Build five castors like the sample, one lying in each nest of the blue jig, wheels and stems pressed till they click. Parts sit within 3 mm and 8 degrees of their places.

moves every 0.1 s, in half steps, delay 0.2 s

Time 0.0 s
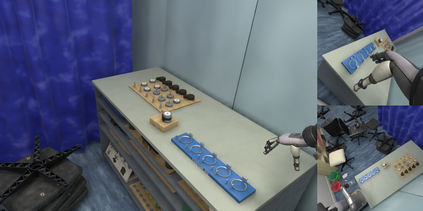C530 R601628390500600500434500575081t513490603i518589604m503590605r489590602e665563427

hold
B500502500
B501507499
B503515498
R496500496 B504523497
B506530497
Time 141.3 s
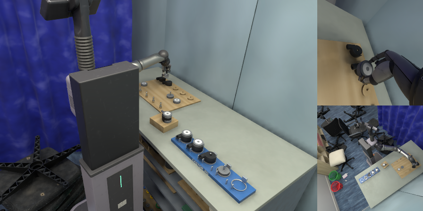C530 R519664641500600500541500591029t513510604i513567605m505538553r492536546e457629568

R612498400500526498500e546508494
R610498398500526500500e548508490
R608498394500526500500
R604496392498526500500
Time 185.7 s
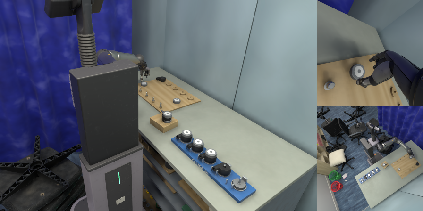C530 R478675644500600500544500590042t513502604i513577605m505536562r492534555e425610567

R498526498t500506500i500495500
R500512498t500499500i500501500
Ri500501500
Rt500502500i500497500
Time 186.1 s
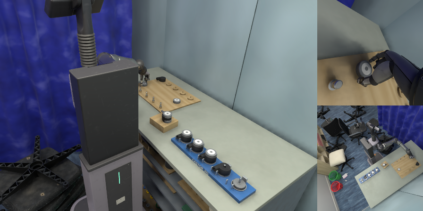C530 R478683644500600500544500590037t513505604i513573605m505536562r492534555e426614568

Rt500504500i500496500
hold
Rt500504500i500496500
Rt500504500i500496500
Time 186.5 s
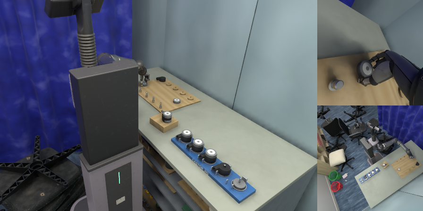C530 R478684644500600500544500590034t513507604i513571606m505536562r492534555e426615568

Rt500499500i500499500
Rt500506500i501495500
Rt500512499i501488499m500500497r500500497
Rt501518497i502483497
Ri501484497
Rt501519497i501482497m500500497r500500498
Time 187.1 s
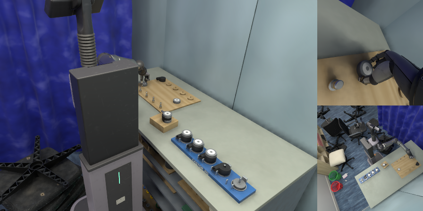C530 R478684644500600500544500590030t513510605i513568606m505536562r492534555e426615568

Rr500500498
Rm500500497r500500498
Rm500500497r500500498
hold
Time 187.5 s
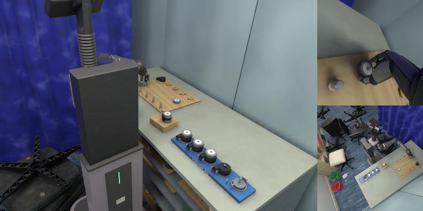C530 R478684644500600500544500590028t513511604i512567605m505537558r492534552e426615568

R500486498m500500498r500500498
R500468498
R504438492500506500500m500501498r500501498
R514408482500516500500e482456490
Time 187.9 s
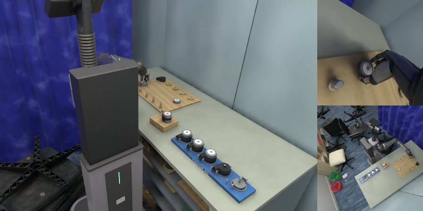C530 R478684644500600500544500590028t513511604i512567605m505537555r492534550e426615568

R532400460500526500500e478450486
R556412434500532500500e480456486
R576438412500534500500r500501499
R590464400500534500500
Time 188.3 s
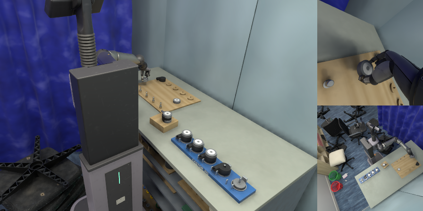C530 R480672642500600500550500587028t513511604i512567605m505538553r492535548e423608566

R594484394500534500500
R596494390500534500500
R594496388500534498500e516492508
R592498388500534498500e524496512
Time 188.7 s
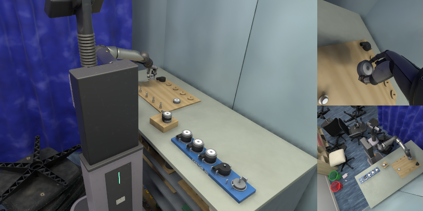C530 R494664627500600501566500576028t513511604i512567605m505538553r492536547e422603565

R590498386498534500500e526498514
R590498386498534500500e534502518
R590498384500536500500
R588498382500536500500
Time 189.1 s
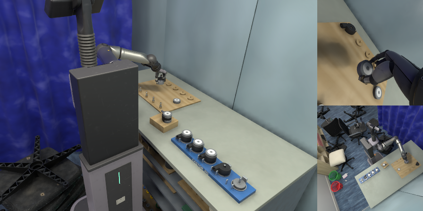C530 R509664610500600501579499562029t513511604i512567605m505538553r492536547e425601567

R584498380500536500500
R582498380500536500500e560502522
R580498378500536498500e564508522
R576498376500536498500e570512520
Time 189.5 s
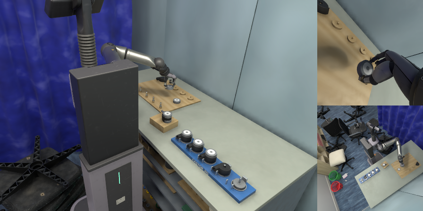C530 R524664591500600500589500545029t513511604i512567605m505538553r492536547e433601570

R572498374500536498500e574512518
R570498372500534500500e582510516
R568498372500536500500e590512512
R564498370500536500500
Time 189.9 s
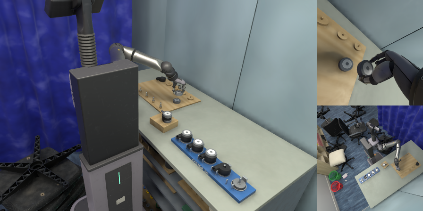C530 R537664571500600501597500526029t513511604i512567605m505538553r492536547e444602574

R560498368500536500500
R556498366498536500500
R551498364498536500500
R549498364500536498500
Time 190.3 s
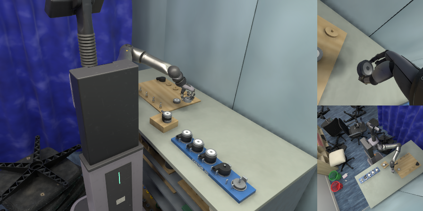C530 R548664550500600501600500506028t513511604i512567605m505538553r492536547e459604575

R545498362500536498500
R541498362500536498500
R537498360500536500500
R535498360500536500500
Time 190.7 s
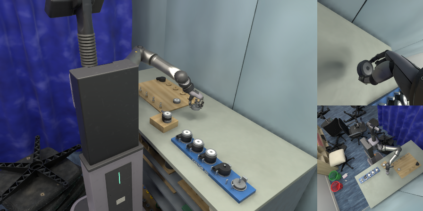C530 R557664529501600501599499486028t513511604i512567605m505538553r492536547e476605573

R531498358500536500500
R527498358498534500500
R525498358498534498500
R523496358498534498500
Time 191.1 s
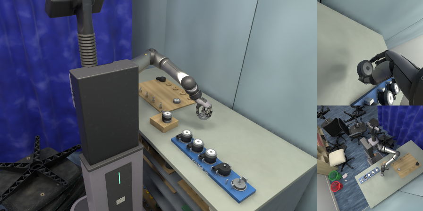C530 R564664506500600501594500466028t513511604i512567605m505538553r492536547e493607566

R519498358500536498500
R517498356500536500500
R515498356500534500500
R515496356500534500500
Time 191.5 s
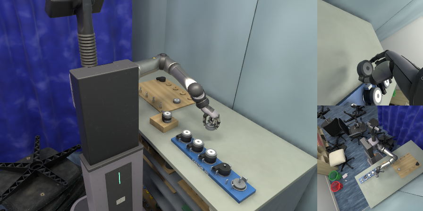C530 R568664483501600500586500448028t513511604i512567605m505538553r492536547e508609555

R513496356498534498500
R511496356498534498500
R509500358498534498500
R507502362500534498500
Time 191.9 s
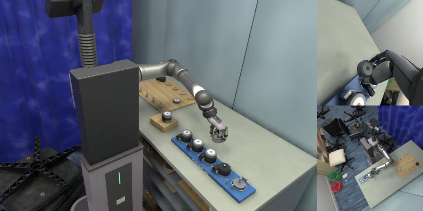C530 R572664459500600500574500433028t513511604i512567605m505538553r492536547e520612539

R506508382500528498500
R504518416500520498500
R502520452498512500500
hold
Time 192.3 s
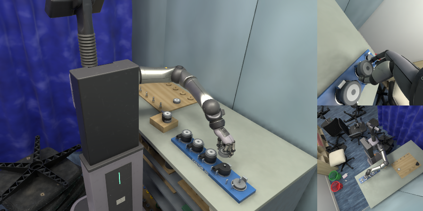C530 R574665437501600500560500420028t513511604i512567605m505538553r492536547e527614521

R498506494
hold
hold
R498498500
